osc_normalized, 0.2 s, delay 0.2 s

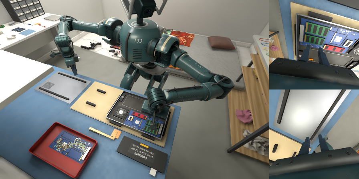R 401 -237 91, 1 0 -100, -51 -86 -1, 30. L 352 342 59, -21 -6 -98, 26 -97 0, 29. Base. Camera 688 481 637, -54 -42 -73, -62 78 0

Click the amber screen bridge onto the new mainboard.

[0.000, 0.000, 0.000, 0.000, 0.000, 0.000, 0.45, -0.186, -0.059, -0.028, -0.039, 0.147, 0.004, 0.49, 0.000, 0.000, 0.000]
